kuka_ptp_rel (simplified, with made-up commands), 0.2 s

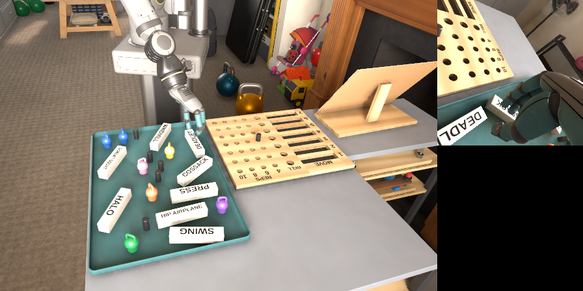R joints 21 44 44 118 56 -5 -98, 452 203 92, -1 2 -100, 68 73 1, 23, tips 12 21 105, 18 58 106, 4 57 105. Torso joints 516. Base. Camera 1133 297 548, -80 -3 -60, -7 100 5

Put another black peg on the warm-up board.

PTP_REL {A1 5.03, A2 0.66, A3 -0.91, A4 -0.71, A5 -2.46, A6 0.84, A7 0.60}
GRIP(23.7)
